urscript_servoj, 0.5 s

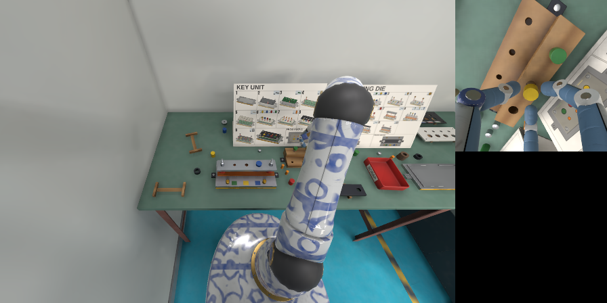R joints 14 38 -17 88 12 57 -37, 523 -228 73, -1 0 -100, 100 3 -1, 31, tips 0 -24 146, 20 12 146, -20 12 146. Torso joints 520. Base. Camera 15 151 687, 61 0 -79, 0 -100 0
servoj([0.2515, 0.6588, -0.2990, 1.5352, 0.2153, 0.9862, -0.6426])
rq_move(199)
set_thumb([0.000, -0.024, 0.146])
set_index([0.020, 0.012, 0.146])
set_middle([-0.020, 0.012, 0.146])
set_torso([0.520])
set_base([0.000, 0.000, 0.0000])

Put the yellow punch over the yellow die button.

servoj([0.2533, 0.6658, -0.2967, 1.5383, 0.2177, 0.9747, -0.6444])
rq_move(213)
set_thumb([0.000, -0.018, 0.146])
set_index([0.016, 0.010, 0.146])
set_middle([-0.016, 0.010, 0.146])
set_base([0.000, 0.000, -0.0001])
